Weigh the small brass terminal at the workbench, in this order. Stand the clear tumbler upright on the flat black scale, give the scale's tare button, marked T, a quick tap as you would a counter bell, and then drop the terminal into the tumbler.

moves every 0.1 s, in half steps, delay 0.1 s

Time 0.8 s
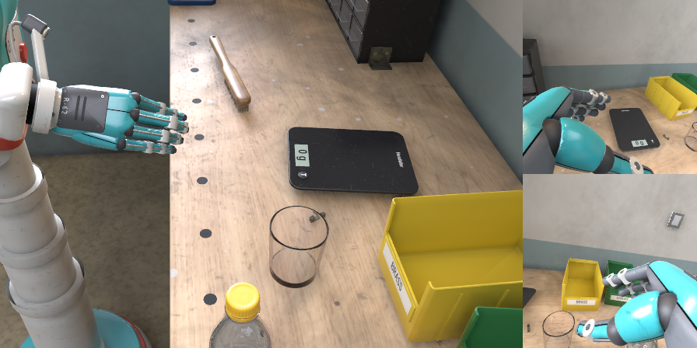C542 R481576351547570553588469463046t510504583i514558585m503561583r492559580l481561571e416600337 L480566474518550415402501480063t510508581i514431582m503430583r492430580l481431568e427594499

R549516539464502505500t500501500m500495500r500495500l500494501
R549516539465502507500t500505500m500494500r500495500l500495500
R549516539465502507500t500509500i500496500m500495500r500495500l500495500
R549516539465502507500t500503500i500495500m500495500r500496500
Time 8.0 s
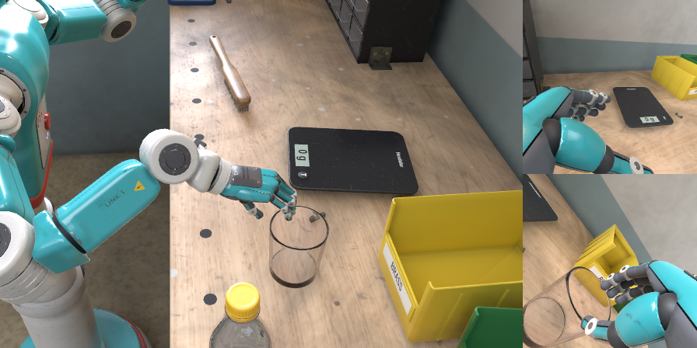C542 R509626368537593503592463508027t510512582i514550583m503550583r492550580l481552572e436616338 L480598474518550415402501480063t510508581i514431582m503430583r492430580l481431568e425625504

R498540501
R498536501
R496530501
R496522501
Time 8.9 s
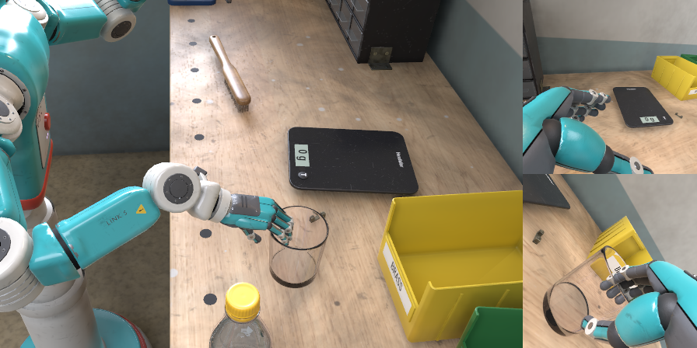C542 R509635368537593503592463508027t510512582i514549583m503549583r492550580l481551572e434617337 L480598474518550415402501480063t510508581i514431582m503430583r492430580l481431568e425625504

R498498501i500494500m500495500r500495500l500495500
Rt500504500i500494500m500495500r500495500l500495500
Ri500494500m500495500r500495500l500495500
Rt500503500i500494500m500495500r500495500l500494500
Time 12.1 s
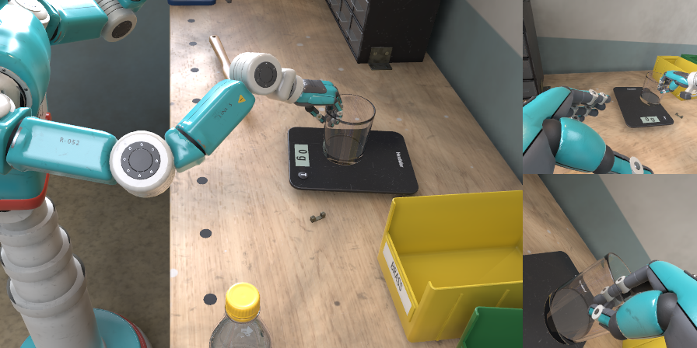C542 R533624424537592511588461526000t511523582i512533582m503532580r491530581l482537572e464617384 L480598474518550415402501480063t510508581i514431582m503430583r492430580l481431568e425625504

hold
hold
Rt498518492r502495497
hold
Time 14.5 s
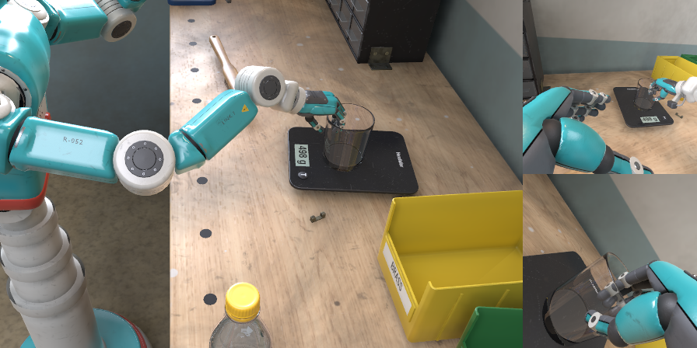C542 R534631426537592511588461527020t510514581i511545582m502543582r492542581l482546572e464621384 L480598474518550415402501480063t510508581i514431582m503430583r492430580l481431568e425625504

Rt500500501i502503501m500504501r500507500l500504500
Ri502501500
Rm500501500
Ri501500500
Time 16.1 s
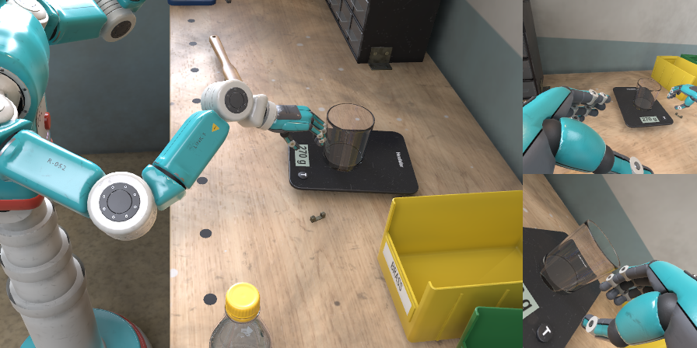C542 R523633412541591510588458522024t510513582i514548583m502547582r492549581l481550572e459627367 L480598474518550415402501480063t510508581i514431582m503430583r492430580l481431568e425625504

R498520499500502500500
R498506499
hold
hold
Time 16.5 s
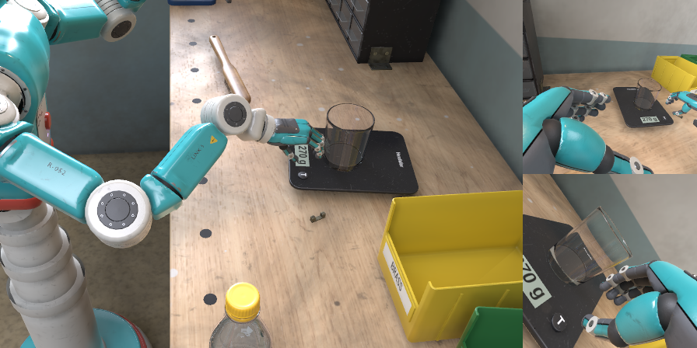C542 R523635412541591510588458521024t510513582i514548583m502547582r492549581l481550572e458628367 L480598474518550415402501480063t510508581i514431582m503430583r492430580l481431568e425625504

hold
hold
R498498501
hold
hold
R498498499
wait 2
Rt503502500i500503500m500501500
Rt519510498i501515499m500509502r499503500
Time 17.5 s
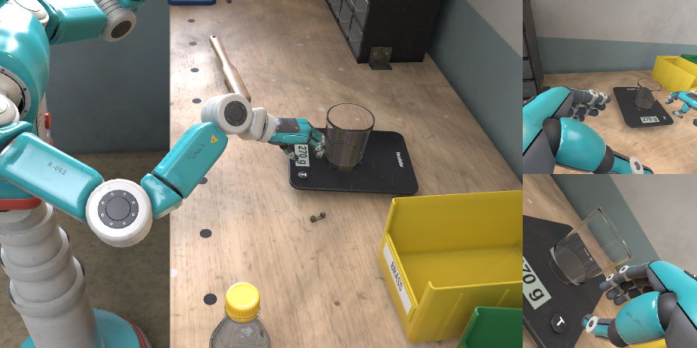C542 R524635413541591510588458521024t510514582i514549583m502548582r492549581l481550572e458628368 L480598474518550415402501480063t510508581i514431582m503430583r492430580l481431568e425625504

Rt532524490i502530494m500526501r499515501l498506499
Rt530535479i503535487m500538495r498528497l496515496
Rt513541472i503527485m500539486r497536489l494525490
Rt496533475m501523488r498528487l495521489
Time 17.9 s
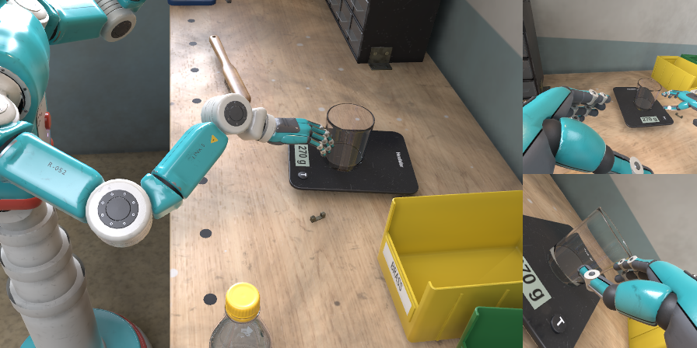C542 R524635413541591510588458521028t548549563i517586572m502587579r490577578l477566568e458628368 L480598474518550415402501480063t510508581i514431582m503430583r492430580l481431568e425625504

Ri501506495m501510492r499515490l496516488
Rt494506496i499500501m500502498
Rt498496503i496487511m499486508r500497502l499502497
Rt496486508i494466517m499456510r501471511l501487509
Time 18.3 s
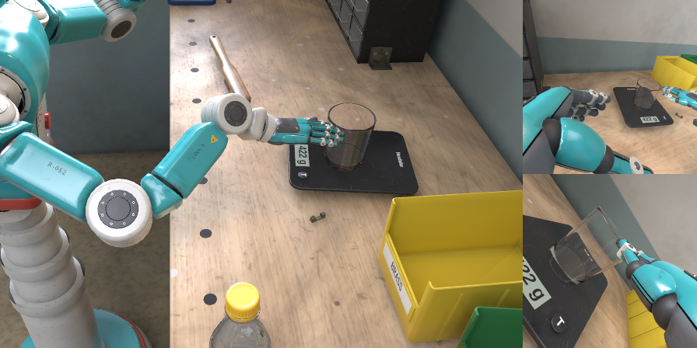C542 R524635412541591510588458521015t539566551i516588571m503593574r489591569l474581557e458628367 L480598474518550415402501480063t510508581i514431582m503430583r492430580l481431568e425625504

Rt489477508i495449512m501438488r503443499l507459509
Rt481472501i498456504m502451470r504444474l511449489
Rt482476496i500474498m502478470r504468465l508463474
Rt487485497l506487475
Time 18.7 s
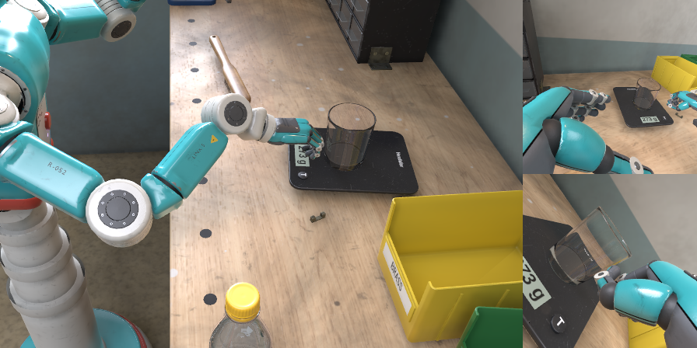C542 R524635413541591510588458521000t521537556i511536583m504529554r493528552l483527551e458628367 L480598474518550415402501480063t510508581i514431582m503430583r492430580l481431568e425625504

Rt494493498m500499495l502498489
Rm500500498l501500496
R498514499t498499499i500498499
R498540499t499499499r500500499
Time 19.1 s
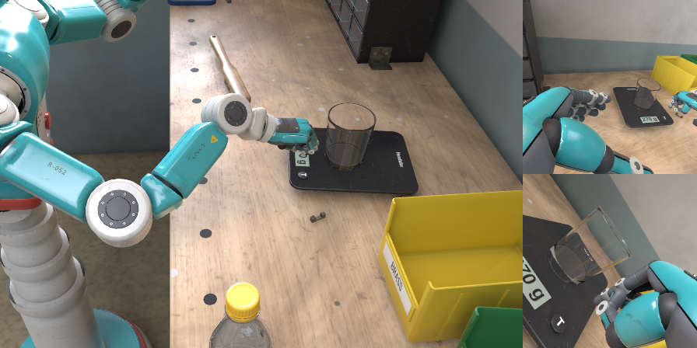C542 R524636412541591510588458521000t515530554i511532582m504529549r494527544l485526540e458629367 L480598474518550415402501480063t510508581i514431582m503430583r492430580l481431568e425625504

R498560499
R498566499
R496534499
R496478499i500502501
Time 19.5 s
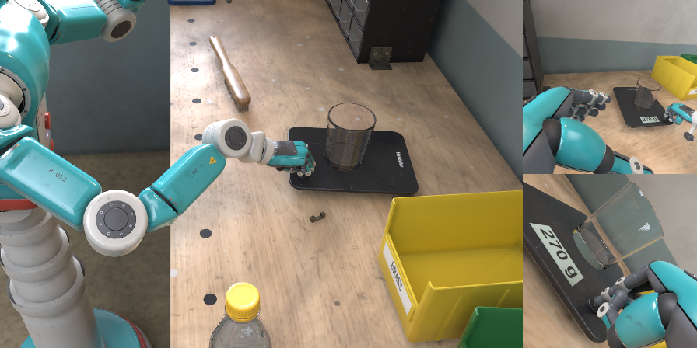C542 R523647413541591510588458521000t514529554i511532582m504529549r494527543l485526539e455634368 L479598474518550415402501480063t510508581i514431582m503430583r492430580l481431568e425625504

R493444496i500502501
R485426489i500498500e511466487
R482440486i500498499
R487470491
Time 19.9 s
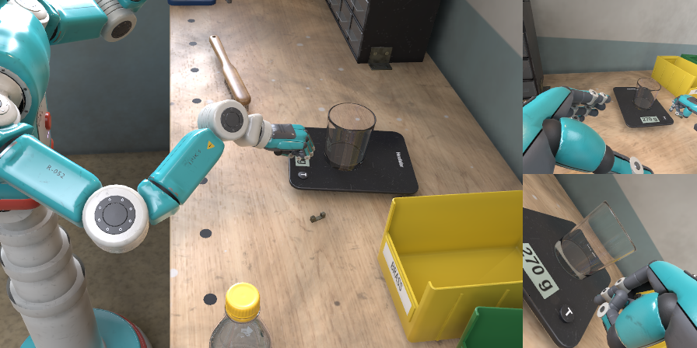C542 R521635411541591510588458521000t514529554i511532582m504529549r494527543l485526539e457628365 L480598474518550415402501480063t510508581i514431582m503430583r492430580l481431568e425625504

hold
R498498499i500499500
hold
Rt500500501i500501500
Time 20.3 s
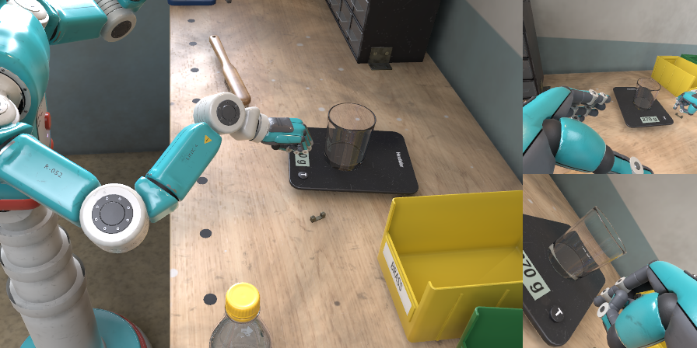C542 R521634411541591510588458521000t514529554i511531582m504529549r494527543l485526539e457628365 L480598474518550415402501480063t510508581i514431582m503430583r492430580l481431568e425625504

Rt499497510i499511502
Rt497486522i498525502
Rt496471524i498534499
Rt497467515i500529496l501500500
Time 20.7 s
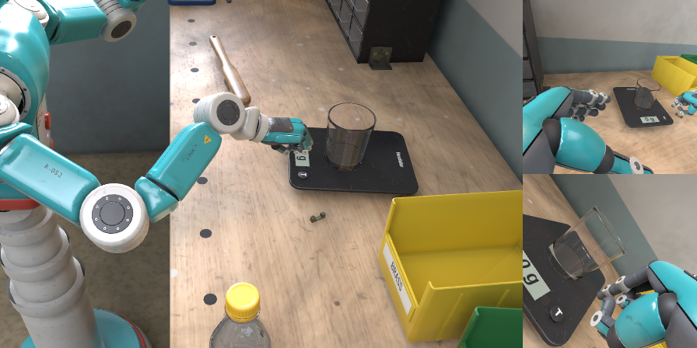C542 R521634411541591510588458521014t511517575i510552585m504529549r494527543l485526539e457628365 L480598474518550415402501480063t510508581i514431582m503430583r492430580l481431568e425625504

Ri500518495
Ri500509496
Rt500496499i500504497
hold
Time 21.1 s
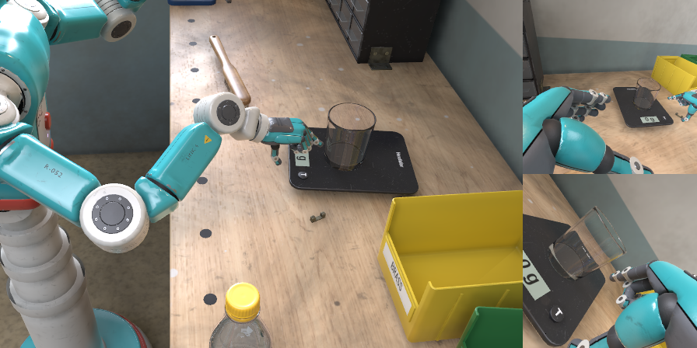C542 R521634411541591510588458521045t510493580i510568582m504529549r494527543l486526539e457628365 L480598474518550415402501480063t510508581i514431582m503430583r492430580l481431568e425625504

R498500494498498501500t500504497i500493493
R503504487493496504500t500511493i500490492
R508508475488492509500t500511493i500490493
R511512462483486515500t500507498i500500499
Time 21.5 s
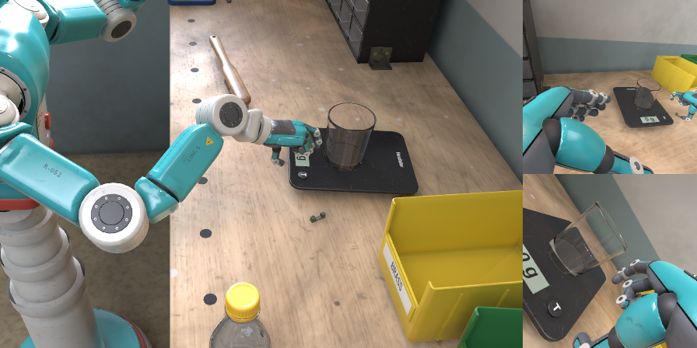C542 R522635408537593506589462526031t510503574i510558574m504529549r494527543l486526539e457627364 L480598474518550415402501480063t510508581i514431582m503430583r492430580l481431568e425625504

R513516455480484520500t500503500i501497499l500500499
R515520453476484521500t499503499i500498499l500499500
R513520455476482521500t500505498i500497499l500500499
R512520458478482520500t501510497i501492498m500500498r500500498l500500499
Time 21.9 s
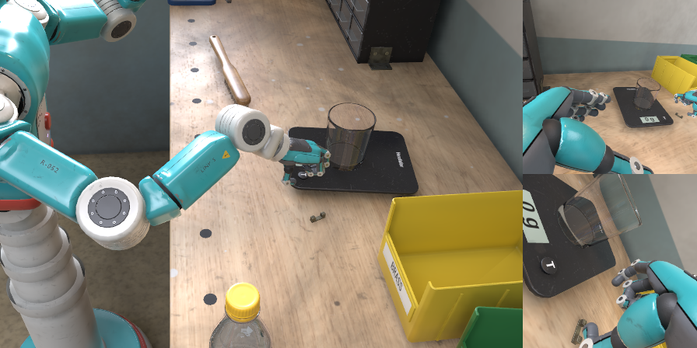C542 R525639398523597495589481541025t510508573i510555573m504529549r494527543l486525539e458622363 L480598474518550415402501480063t510508581i514431582m503430583r492430580l481431568e425625504

R509518465482486517500t500499500i500499500m500499500r500499500l500501500
R506514476487490512500t500496500m500500501r500500501l500500501
R500508485491494506500m500500501
hold
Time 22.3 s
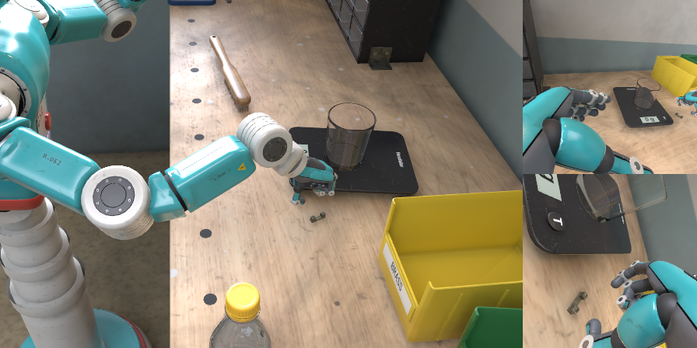C542 R527643392514598486586495550024t510507572i510554573m504529549r494527544l486526539e460620365 L480598474518550415402501480063t510508581i514431582m503430583r492430580l481431568e425625504

Ri500501500
R498498499
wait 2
R502516499
R508532500
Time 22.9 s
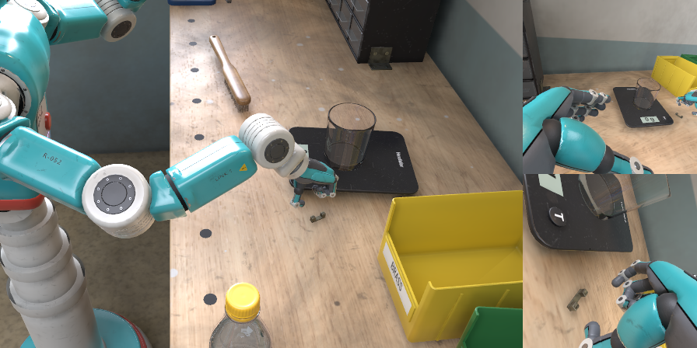C542 R528643392514598486586495550025t510507572i510555573m504529549r494527544l486526539e460620366 L480598474518550415402501480063t510508581i514431582m503430583r492430580l481431568e425625504

R508538500
R504538499
R499530498
R496520499
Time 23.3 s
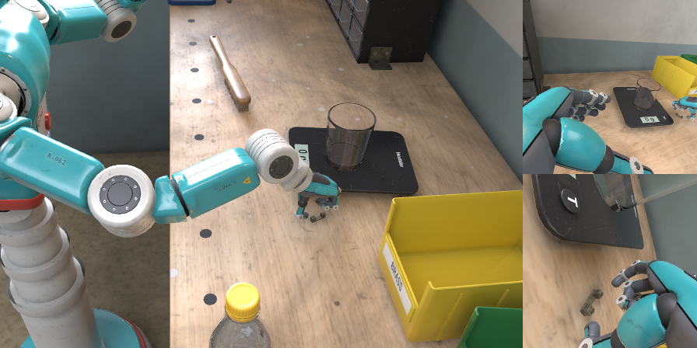C542 R530651392514598486586495550025t510507572i510555573m504529549r494527544l486526539e460623368 L480598474518550415402501480063t510508581i514431582m503430583r492430580l481431568e425625504

R496510499
hold
hold
Rt500505500i500495500
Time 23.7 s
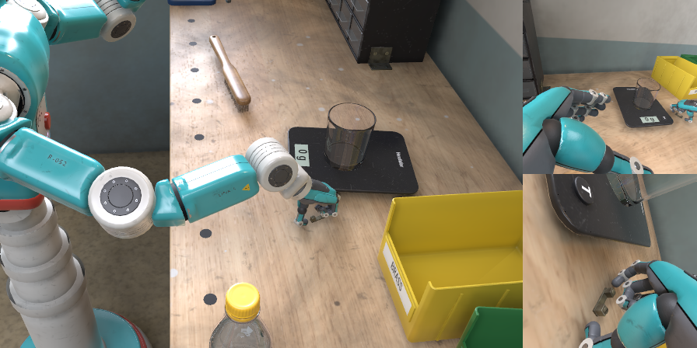C542 R530653392514598486586495550025t510507572i510555573m504529549r494527544l486526539e460624368 L479598474518550415402501480063t510508581i514431582m503430583r492430580l481431568e425625504

hold
Ri500495500
Ri501495500
Ri501495500
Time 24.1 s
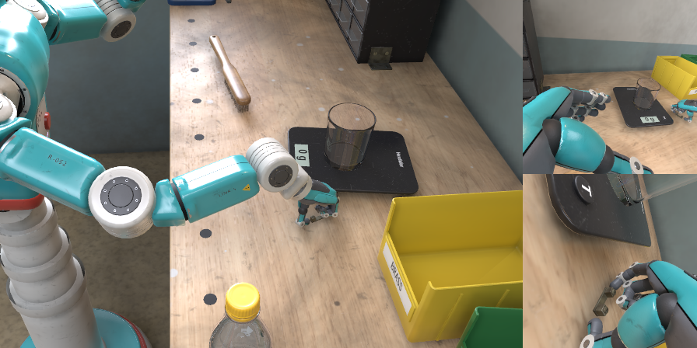C542 R530653392514598486586495550019t510510572i510550573m504529549r494527544l486526539e460624368 L480598474518550415402501480063t510508581i514431582m503430583r492430580l481431568e425625504

Rt501502500i501495500
Rt501503501i500495500
Ri500499500
Rt501504500i501497499r500500499
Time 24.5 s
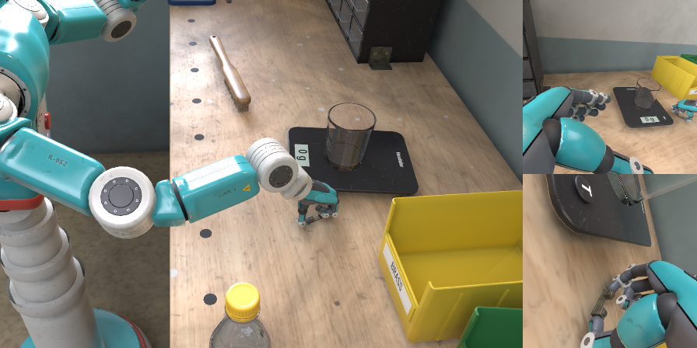C542 R530653392514598486586495550015t510512572i511545573m504529549r494527544l486526539e460624368 L480598474518550415402501480063t510508581i514431582m503430583r492430580l481431568e425625504

Rt501507499i501493497m500500498r500500498l500500498
Rt501509498i501491496l501500498
R496500501m500500498r500500498
Rt501510498i502490496m500500498l501500498
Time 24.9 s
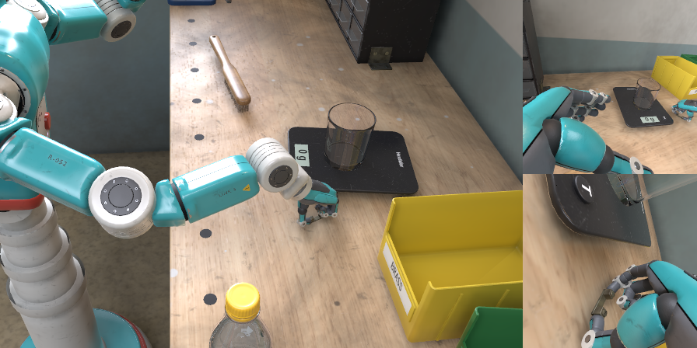C542 R530653392514598486586495550014t510513572i511544573m504529547r494527542l486526538e460624368 L480598474518550415402501480063t510508581i514431582m503430583r492430580l481431568e425625504

Rm500500498r500500498
Rm500500498
R496498499
R496490499m500500498r499500498l500500498
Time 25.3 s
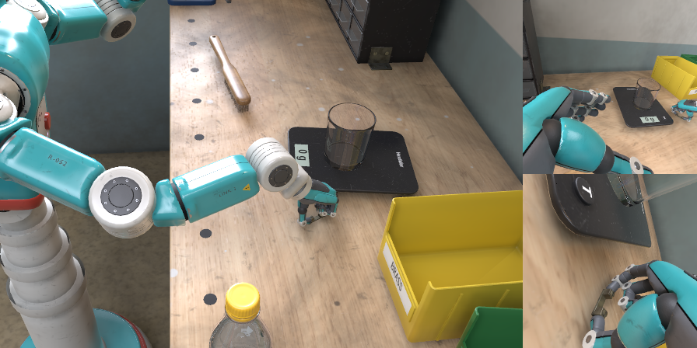C542 R530653392514598486586495550014t509513572i512544573m504529545r494527540l487526536e460624368 L480598474518550415402501480063t510508581i514431582m503430583r492430580l481431568e425625504

R496480499
R496468501503502497500
R497458503505502495500t502510497m500500498r500501499l500501499
R497438505508504492500
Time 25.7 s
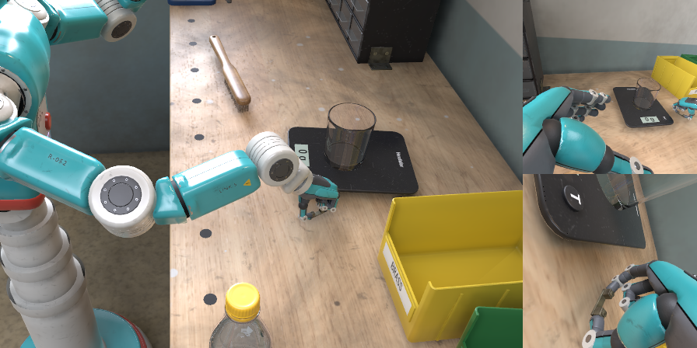C542 R530649393515598487587493549014t510513572i512544573m504529543r493527538l486526534e460622367 L480598474518550415402501480063t510508581i514431582m503430583r492430580l481431568e425625504

R500418508513508488500t502507498i501493497m500501499r500501499
R501404510517510485500t501505498i500495498l500501500
R502400514518512483500m500500501r500500501l500500501
R505404528520512480500t500505499m500500502e510466516
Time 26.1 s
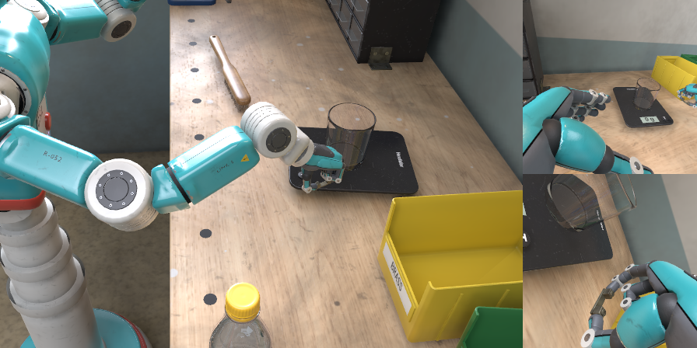C542 R531631395524597496588480543014t511513572i511544573m504530542r493528537l486527534e461616367 L480598474518550415402501480063t510508581i514431582m503430583r492430580l481431568e425625504

R511414543520512480500l500500501e514462529
R520438563520512480500
R527464582520512480500
R529486589520512480500
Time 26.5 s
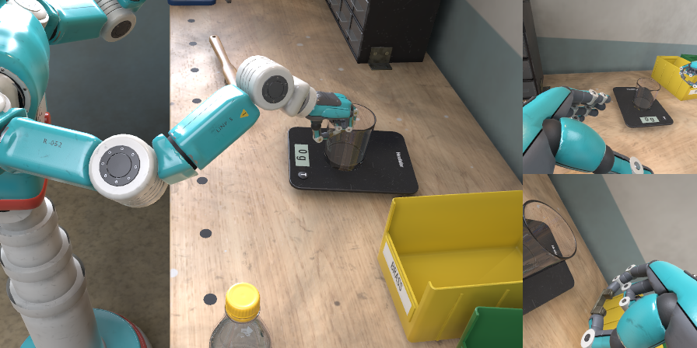C542 R535615406537592507587462531014t511513572i511544573m504530543r493528539l486527535e464610376 L480598474518550415402501480063t510508581i514431582m503430583r492430580l481431568e425625504

R528500586518510483500
R522514569513508486500
R515522548508506492500
R504528524505502495500
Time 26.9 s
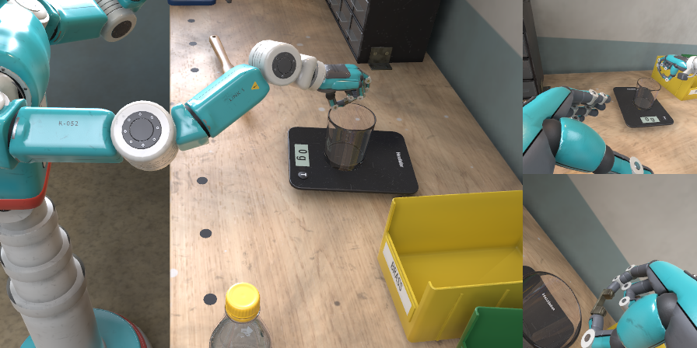C542 R542616423548587514584450519014t510513572i511544573m504530544r493528539l486527535e465610390 L480598474518550415402501480063t510508581i514431582m503430583r492430580l481431568e425625504

R497528505
R495518497
hold
hold
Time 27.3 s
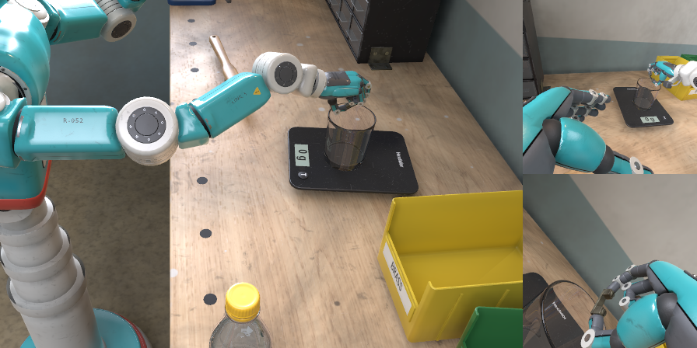C542 R544620426550586515584448518014t510513572i511544573m504530544r493528539l486527535e465612391 L480598474518550415402501480063t510508581i514431582m503430583r492430580l481431568e425625504

hold
hold
hold
R490500494
R488500493
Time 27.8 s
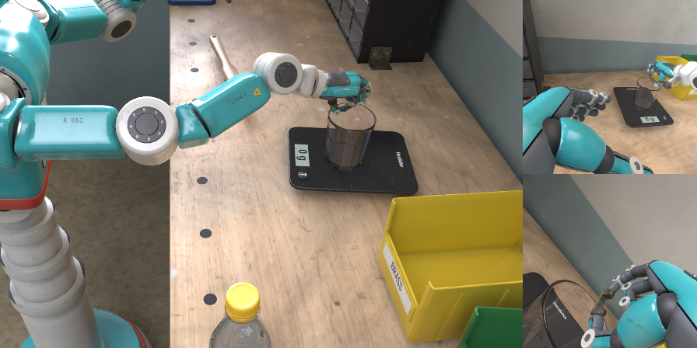C542 R543620426550586515584448519014t510513572i511544573m504530544r493528539l486527535e465612390 L480598474518550415402501480063t510508581i514431582m503430583r492430580l481431568e425625504

Rt499505498r500500501
hold
hold
Rt500503500i501496499
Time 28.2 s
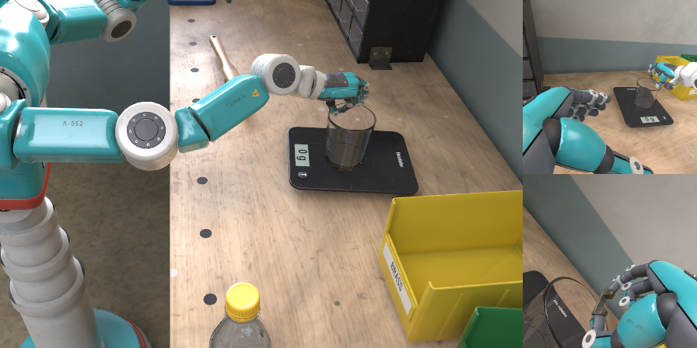C542 R543621425549586515584448519014t509513572i511545573m504530544r493528539l486527535e465613389 L480598474518550415402501480063t510508581i514431582m503430583r492430580l481431568e425625504

Rt500501500i500499500
Rt501498500i500501500
Rt500496500i499503500
Rt500493499i499508499
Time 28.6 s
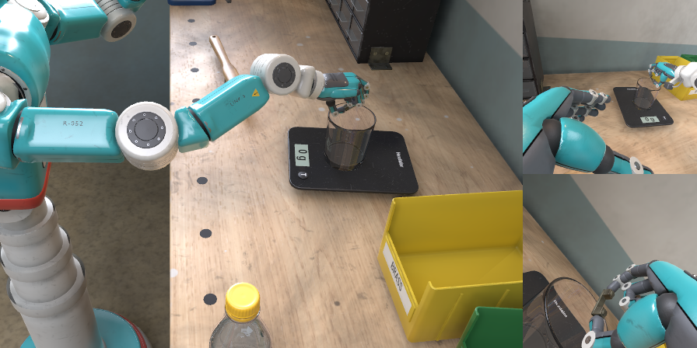C542 R543620425550586515584448519017t510511572i511546574m504530544r493528539l486527535e465613389 L480598474518550415402501480063t510508581i514431582m503430583r492430580l481431568e425625504

Rt500495500m500499503r500499502l500499502
Rt500499500m500500504r500499503
Rt501501501i500501500m500500504l500500502
R493492498t500501500i500502500r500500502l501500502
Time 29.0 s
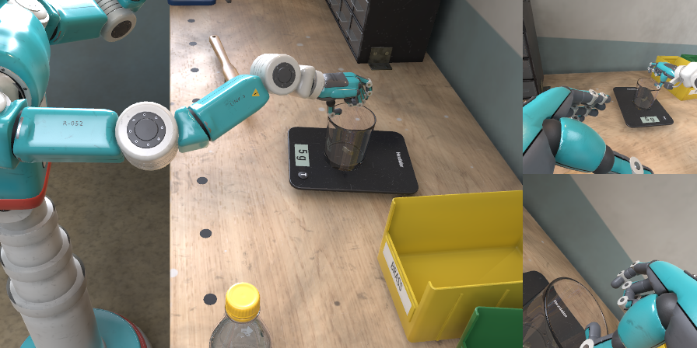C542 R543620425550586515584448519024t510507572i510553573m504529547r493527542l486526537e465613389 L480598474518550415402501480063t510508581i514431582m503430583r492430580l481431568e425625504

R493476498i500501500
R484458494t500498500i500503500m500500501r500500501l500500501
R459444486l500500501
R432440476t500497500i500502500
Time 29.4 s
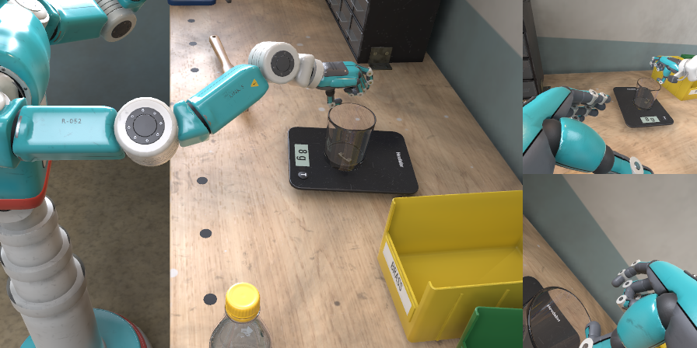C542 R539612425550586515584448519027t510506572i510556573m504529549r493527543l486526539e465611386 L480598475518550415402501480063t510508581i514431582m503430583r492430580l481431568e425625504

R414450471
R414462473i500501500
R433474480e494498460
R455484487
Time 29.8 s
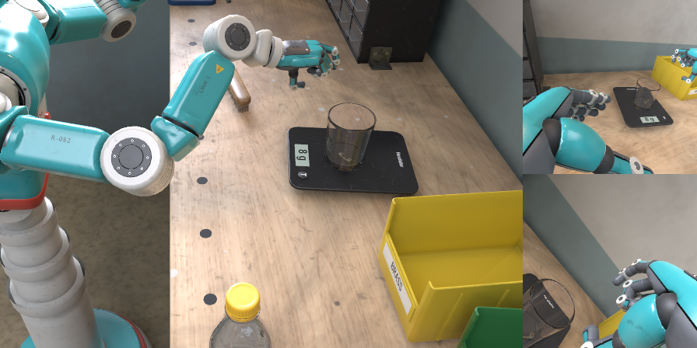C542 R523604420550585515584448518029t510504572i510557573m504529549r493527543l486526539e464612374 L479598474518550415402501480063t510508581i514431582m503430583r492430580l481431568e425625504

R478492493
hold
hold
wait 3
R500498500
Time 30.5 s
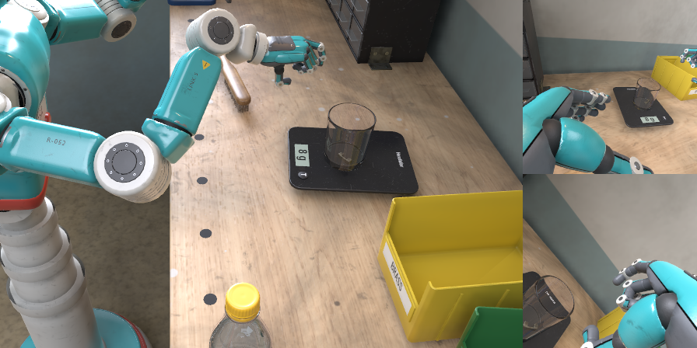C542 R521603419550586515584448518029t510504572i510557573m504529549r493527543l486526539e463612372 L480598474518550415402501480063t510508581i514431582m503430583r492430580l481431568e425625504

R502498499
hold
hold
hold
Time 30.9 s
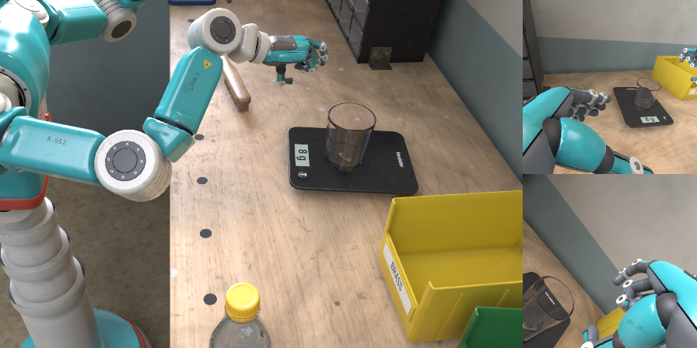C542 R521603419550586515584448518029t510504572i510557573m504529549r493527543l486526539e464612373 L480598474518550415402501480063t510508581i514431582m503430583r492430580l481431568e425625504

hold
hold
hold
hold
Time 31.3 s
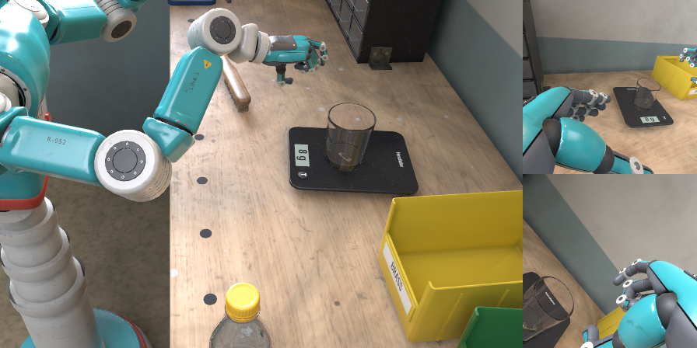C542 R521603419550586515584448518029t510504572i510557573m504529549r493527543l486526539e464612373 L480598474518550415402501480063t510508581i514431582m503430583r492430580l481431568e425625504

hold
hold
hold
hold
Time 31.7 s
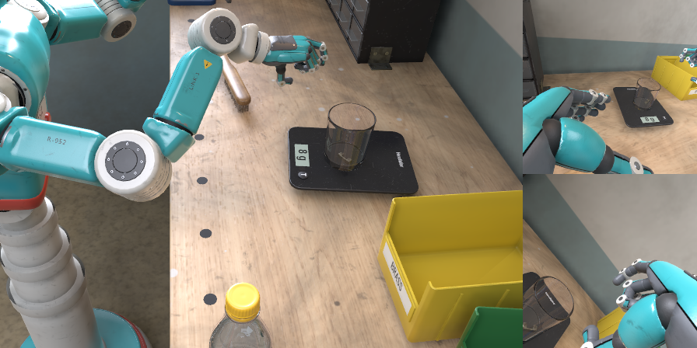C542 R521603419550586515584448518029t510504572i510557573m504529549r493527543l486526539e464612373 L480598474518550415402501480063t510508581i514431582m503430583r492430580l481431568e425625504

done
